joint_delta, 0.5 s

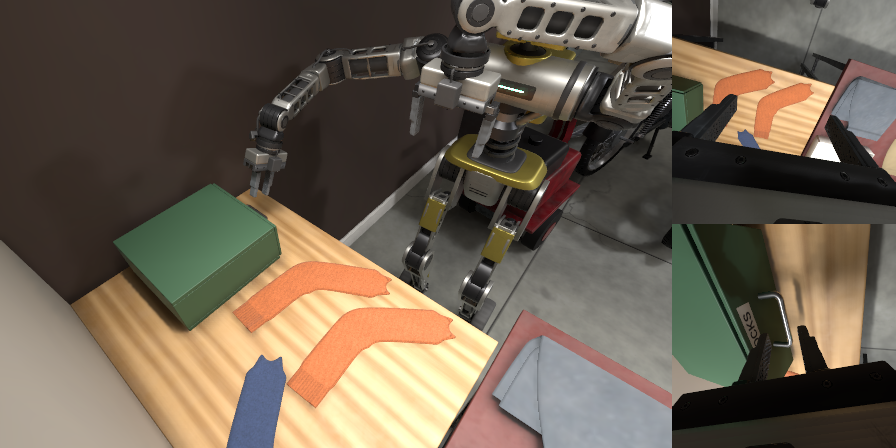R joints 55 71 -59 85 73 -61 -74, 525 -466 919, 44 -2 -90, -90 5 -44, 34. L joints 131 5 -105 66 -49 97 -121, 440 -6 1221, 0 0 -100, 0 100 0, 110. Torso joints 435. Base. Camera 988 182 1576, -54 -44 -72, -61 79 -2

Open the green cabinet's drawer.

R486417460377485576465501 L499501499503499498501500 T502 B500500500
